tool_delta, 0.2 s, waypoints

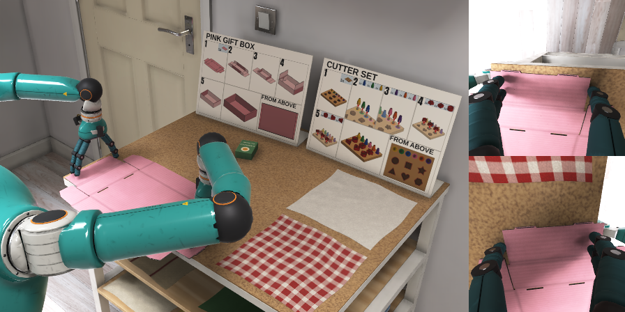R -62 876 1057, -5 100 -6, -66 -8 -75, 126, tips 0 -75 145, 12 74 146, -12 74 147. L -423 876 1374, -5 100 -5, 66 7 75, 126, tips 0 75 146, 12 -74 147, -12 -74 146. Base. Camera 897, 0 53 85, 100 0 0

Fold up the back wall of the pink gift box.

R499507501500500498500t500502501i500500500m500500499 L500488501501499498500t500499500i500500500m500501500
